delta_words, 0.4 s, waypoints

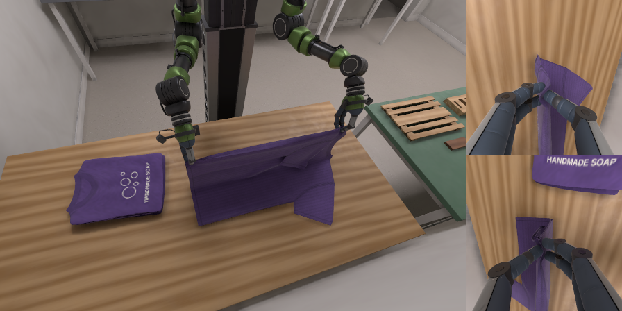R -102 643 381, 7 97 -22, -39 23 89, 0, tips 0 -10 144, 12 5 146, -12 6 146. L 498 644 560, 7 97 -22, 18 -23 -96, 0, tips 0 7 144, 12 -7 146, -12 -7 146. Base. Camera 1663, 6 84 53, 100 -8 0

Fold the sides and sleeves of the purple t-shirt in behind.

R left 8 down 30 away 28 tipaway 2 tipleft 1t500530481i500477486m500476486 L left 8 down 30 away 28 tipaway 2 open 1t500471481i500525486m500524487 B500500500
